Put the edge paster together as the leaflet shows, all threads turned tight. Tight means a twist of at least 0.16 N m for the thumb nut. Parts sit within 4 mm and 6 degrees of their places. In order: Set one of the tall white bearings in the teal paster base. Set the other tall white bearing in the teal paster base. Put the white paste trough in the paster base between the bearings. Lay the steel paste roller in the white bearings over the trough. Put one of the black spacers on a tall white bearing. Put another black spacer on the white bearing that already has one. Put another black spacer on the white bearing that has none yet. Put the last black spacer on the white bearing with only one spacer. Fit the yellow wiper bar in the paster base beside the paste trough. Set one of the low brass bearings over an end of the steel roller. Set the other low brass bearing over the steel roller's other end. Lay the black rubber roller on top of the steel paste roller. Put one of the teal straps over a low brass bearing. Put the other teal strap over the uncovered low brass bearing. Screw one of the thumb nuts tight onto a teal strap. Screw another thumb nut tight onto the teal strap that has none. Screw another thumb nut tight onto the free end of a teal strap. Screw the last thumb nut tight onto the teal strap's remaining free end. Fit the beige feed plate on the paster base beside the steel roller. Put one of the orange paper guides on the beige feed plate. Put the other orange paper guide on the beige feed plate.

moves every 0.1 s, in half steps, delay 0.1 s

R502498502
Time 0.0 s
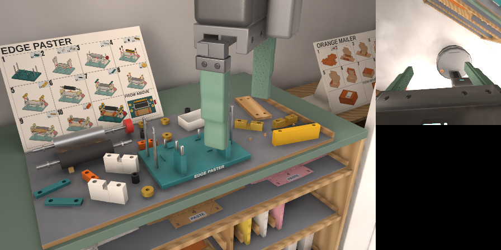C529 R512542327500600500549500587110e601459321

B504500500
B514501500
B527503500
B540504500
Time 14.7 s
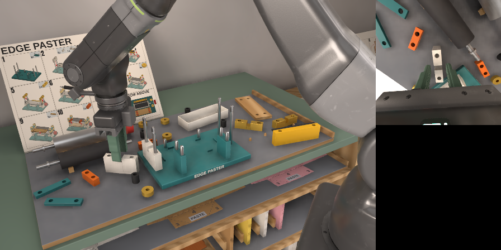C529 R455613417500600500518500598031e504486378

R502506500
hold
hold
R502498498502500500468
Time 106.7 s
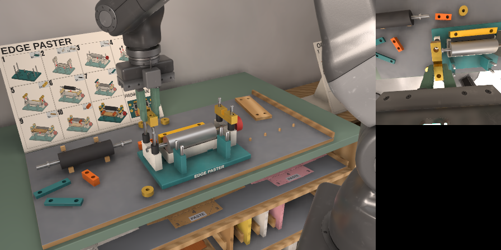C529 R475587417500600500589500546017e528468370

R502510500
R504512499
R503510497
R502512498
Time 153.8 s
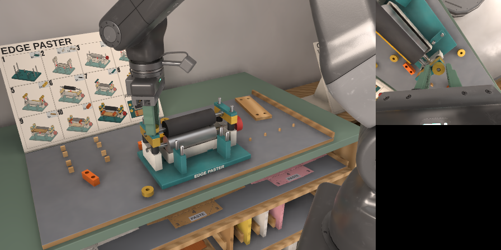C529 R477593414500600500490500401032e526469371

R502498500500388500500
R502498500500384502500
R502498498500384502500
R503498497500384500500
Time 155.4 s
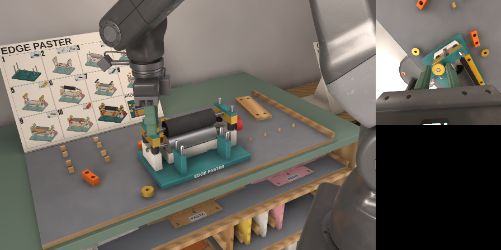C529 R477593414500600499491501600032e526469371

R502498498502384500500
R502498498502384500500
R502498498500384500500
R502500500500386500500
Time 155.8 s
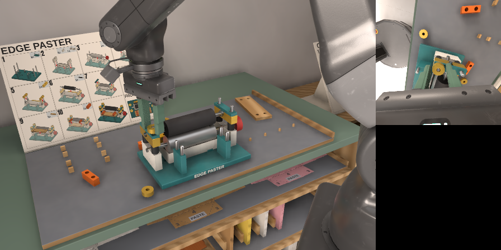C529 R477593414500600500418500558032e526469370

R502500500500386500500
R502498500500392500486
R502498500500432500500
R502498500500474500500
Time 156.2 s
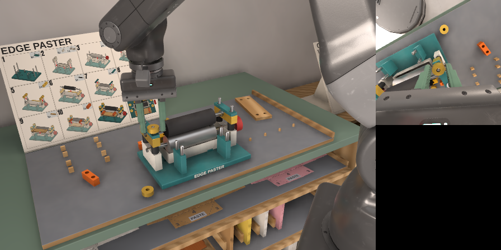C529 R477593414500600500402500478032e526469370

hold
hold
hold
R502498500500510500500
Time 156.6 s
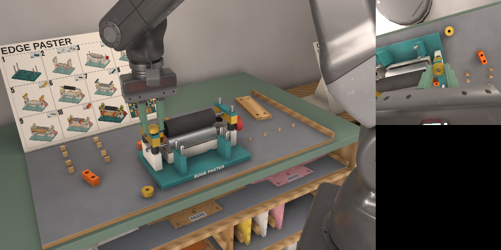C529 R477593414500600500405500467024e526469371

R502498500500550500500
R502498500500592500500
R502500500500612500500
R502500500500616500500
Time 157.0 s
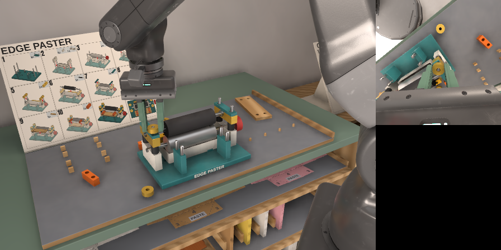C529 R477593414500600500401500513024e526469371

R502500500500616500500
R502500500500616500500
R502498500500618500500
R502498500500618500500
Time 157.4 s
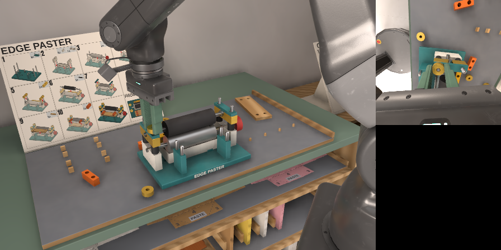C529 R477593414500600500445500584024e526469371

R502498500500618500500
R502498500500616500500
R502498500500616500500
R502498500500618500500
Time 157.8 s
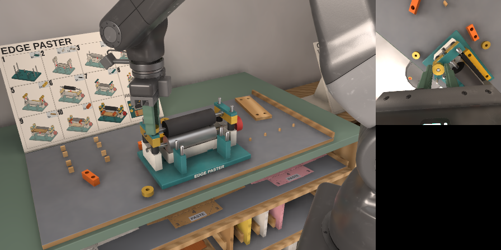C529 R477593414500600500529500596024e526469371

R502498500500618500500
R502498500500616500500
R502498500500616500500
R502500500500618500500
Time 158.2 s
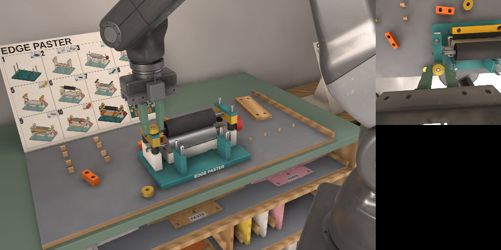C529 R477593414500600500592500540024e526469371

R502500500500618500500
R502500500500616500500
R502500500500616500500
R502500500500618500500
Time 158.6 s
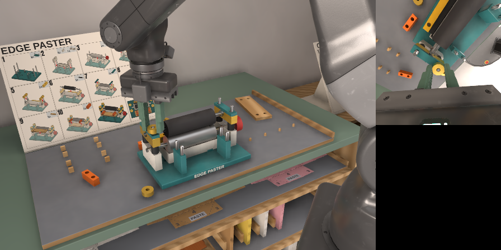C529 R477593414500600500590500456024e526469371

R502500500500618500500
R502500500500610500500
R502498500500568500500
R502498500500526500500
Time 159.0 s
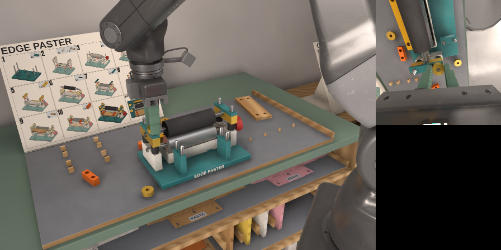C529 R477593414500600500536500407024e526469371

hold
hold
R502498500500498500510
R502498500500498500508
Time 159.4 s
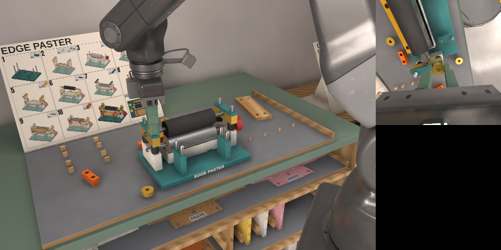C529 R477593414500600500525500403024e526469371

R502498500500500500500
hold
R502500498500492500500
R502500498500452500500
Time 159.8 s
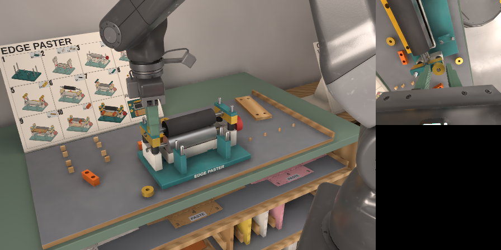C529 R477593414500600500526500403032e526469371

R502498498500410500500
R502498500500390500500
R502498500500386500500
R502500500500384500500
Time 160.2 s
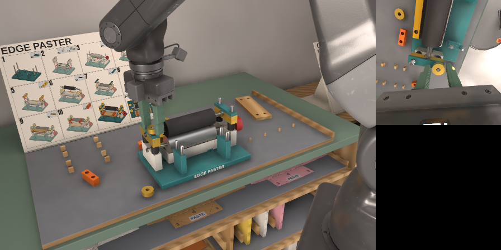C529 R477593414500600500572500431032e526469370

R502500500500384500500
R502498500500384500500
R502498498500384500500
R502498498500386500500
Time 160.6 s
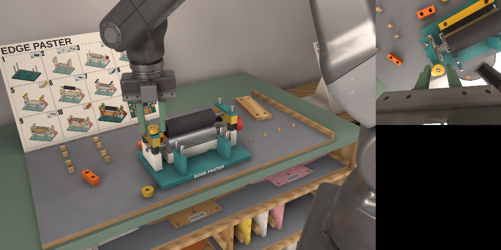C529 R477593414500600500598500521032e526469371

R502498500500386500500
R502498500500384500500
R502500500500384500500
R502500498500386500500
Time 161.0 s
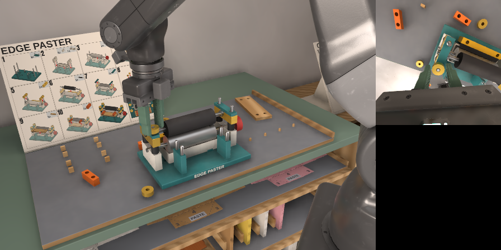C529 R477593414500600500548500587032e526469371

R502498498500386500500
R502498500500384500500
R502498500500384500500
R502500500500384500500
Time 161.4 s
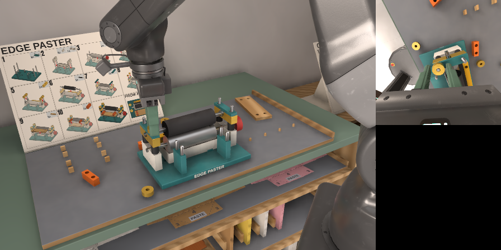C529 R477593414500600500476500597032e526469371

R502498498500384500500
R502498500500386500500
R502498500500386502500
R502500500500384502500
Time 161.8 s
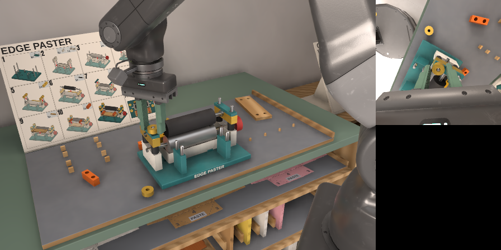C529 R477593414500600500411501546032e526469371

R502498498500392500486
R502498498500432500500
hold
hold
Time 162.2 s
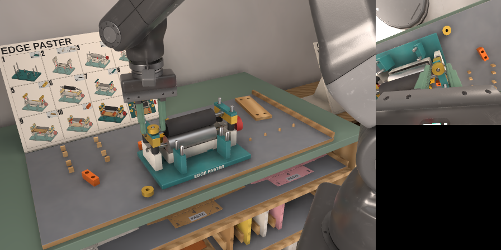C529 R477593414500600500403500475031e526469371

hold
hold
R502498500500508500500
R502498500500546500500
R502500500500586500500
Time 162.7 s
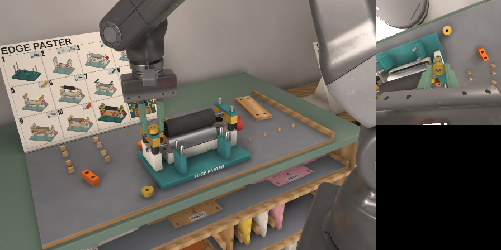C529 R477593414500600500403500477024e526469371

R502500500502606500500
R502500500500610500500
R502500500500610500500
R502498500500612500500
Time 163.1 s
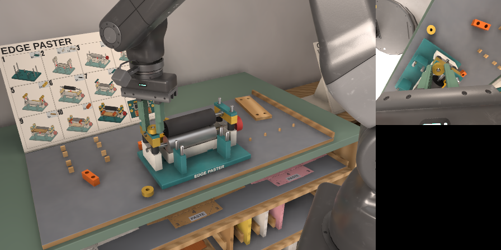C529 R477594414500600500407500537024e526469371

R502498500500612500500
R502498500500610500500
R502500500500610500500
R502500500500612500500
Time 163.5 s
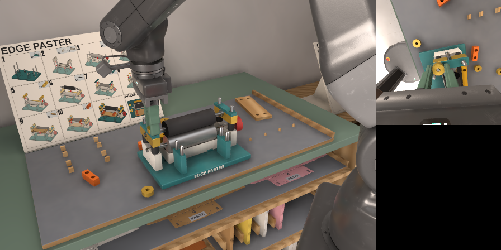C529 R477594414500600500474500596024e526469371

R502500500500612500500
R502500500500610500500
R502500500500610500500
R502500500500612500500
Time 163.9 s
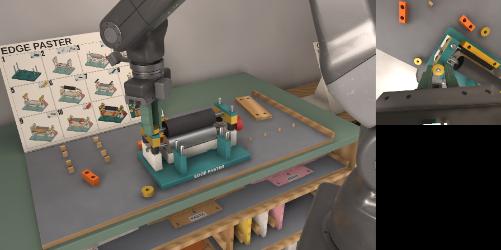C529 R477594414500600500544500590024e526469371

R502500498500612500500
R502500498500612500500
R502500498500610500500
R502498498500610500500
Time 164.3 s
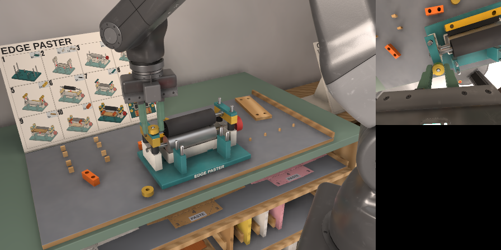C529 R477594414500600500598500518024e526469371

R502498498500612500500
R502500498500612500500
R502500498500610500500
R502500498500608500500
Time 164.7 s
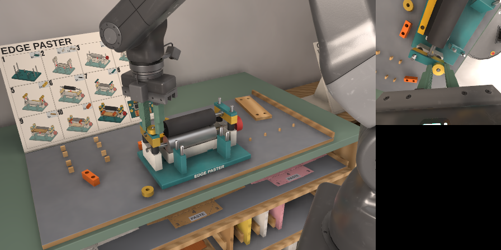C529 R477594414500600500580500440024e525469371

R502498500500594500500
R502498500500574502500
R502498500500542502500
R502498498500516500500
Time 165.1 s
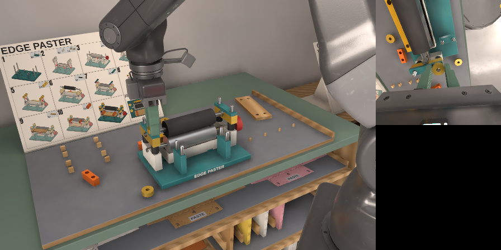C529 R477594414500600500526500403026e526469371

hold
hold
R502498500500500500510
R502498500500500500507
hold
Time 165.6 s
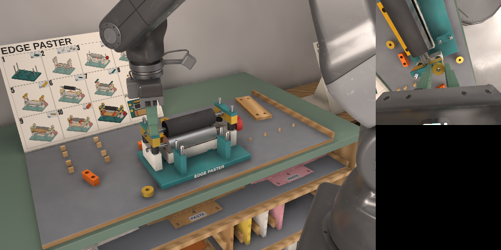C529 R477594414500600500519500402026e525469371

hold
hold
R502500498
hold
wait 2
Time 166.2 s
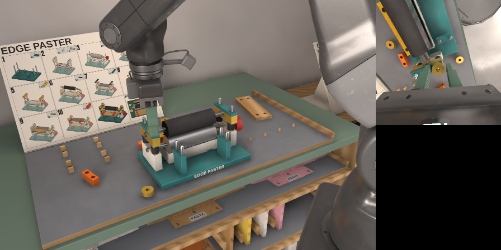C529 R477594414500600500519500402033e525469371

R502498500
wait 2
R502482500
R503464505500494500500
R503458524500474502500
R503464549500450500503
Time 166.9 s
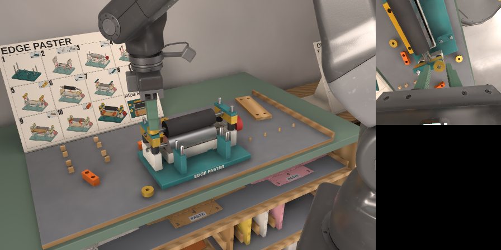C529 R477590415500600500521500402033e527468370

R502486575500424500500
R503512596500404500506
R503530606500394500500
R503540606500390500500
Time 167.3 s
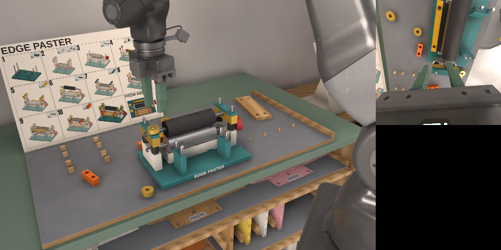C529 R477588433500600500574500433039e527471377

R503548606500390500500
R505552605502390502500
R504558603502390502500
R504562602502394500500
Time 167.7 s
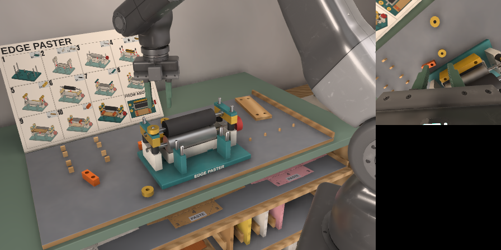C529 R477599456500600500600500507039e520481393

R502560592502404500500
R503552577500418500500
R501536551500444502500
R502522528502468502500
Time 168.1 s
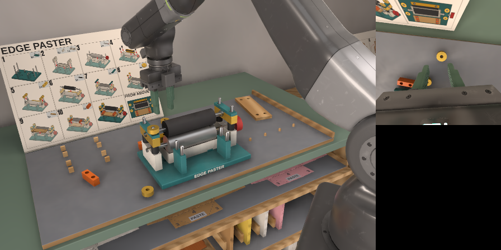C529 R478611475500600499574500567039e515496409

R500508510502484500500
R500502502
hold
hold
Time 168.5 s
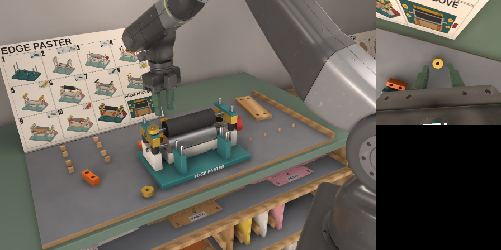C529 R478614477500600500567500574039e514500412

hold
hold
R501496496
R499496496
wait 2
